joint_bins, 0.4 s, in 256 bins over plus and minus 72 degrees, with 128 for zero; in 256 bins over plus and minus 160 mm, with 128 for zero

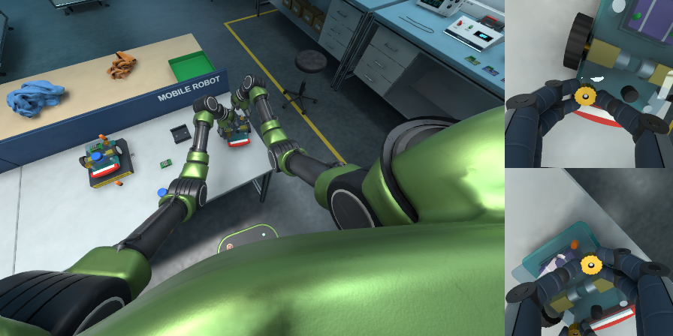R joints 1 36 66 34 -80 122, 718 -175 924, 1 0 -100, -55 -84 0, 14, tips 0 -16 144, 12 16 146, -12 16 146. L joints -23 35 69 34 -81 124, 633 -85 923, 0 0 -100, 16 -99 0, 15, tips 0 15 145, 12 -18 146, -12 -16 146. Torso joints 649. Base. Camera 93 -21 1633, 41 -14 -90, -33 -94 0

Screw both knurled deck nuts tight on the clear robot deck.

128 128 129 128 127 129 34 128 118 132 128 137 131 128 137 131 128 128 129 128 127 129 39 128 136 130 128 120 130 128 121 130 128 128 128 128
